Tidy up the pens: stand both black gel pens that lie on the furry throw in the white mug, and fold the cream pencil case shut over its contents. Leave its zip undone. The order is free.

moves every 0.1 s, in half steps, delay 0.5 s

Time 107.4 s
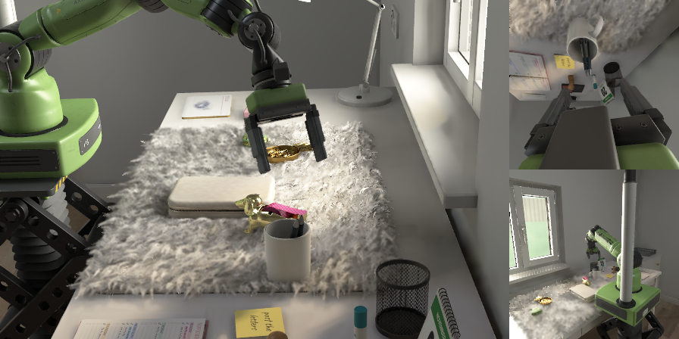C523 R511621543520586453592500539094e448552607

done
